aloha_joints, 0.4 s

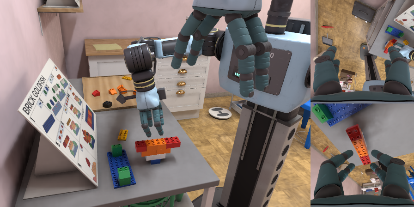R joints 79 34 -73 93 -84 98 11, 458 -95 130, -19 16 -97, -66 -75 0, 39, tips 19 -28 130, 19 28 131, -19 28 131, -19 -27 130. L joints 127 6 -112 27 -58 115 -69, 559 165 406, 0 0 -100, 0 -100 0, 112, tips 19 66 131, 19 -66 131, -19 -66 131, -19 66 131. Torso joints 680. Base. Camera 837 367 511, -56 -69 -45, -79 61 4
[2.218, 0.108, -1.954, 0.477, -1.006, 2.007, -1.202, 1.00, 0.019, 0.066, 0.131, 0.019, -0.066, 0.131, -0.019, -0.066, 0.131, -0.019, 0.066, 0.131, 1.382, 0.596, -1.279, 1.631, -1.469, 1.718, 0.192, 0.35, 0.019, -0.028, 0.130, 0.019, 0.028, 0.131, -0.019, 0.028, 0.131, -0.019, -0.027, 0.130, 0.680, 0.000, 0.000, 0.000]

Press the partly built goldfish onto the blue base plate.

[2.217, 0.107, -1.954, 0.474, -1.006, 2.008, -1.203, 1.00, 0.019, 0.066, 0.131, 0.019, -0.066, 0.131, -0.019, -0.066, 0.131, -0.019, 0.066, 0.131, 1.422, 0.559, -1.369, 1.760, -1.668, 1.711, 0.029, 0.40, 0.019, -0.030, 0.130, 0.019, 0.030, 0.131, -0.019, 0.030, 0.131, -0.019, -0.030, 0.131, 0.680, 0.000, 0.000, 0.000]
